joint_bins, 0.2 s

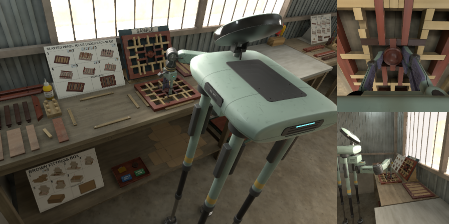R joints 51 99 -79 125 -76 94 -25, 597 85 27, 0 0 -100, 98 19 0, 46. Torso joints 579. Base. Camera -547 612 861, 70 -34 -63, -35 -93 11

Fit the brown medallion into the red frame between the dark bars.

128 128 128 128 128 128 128 121 128 128 128 128
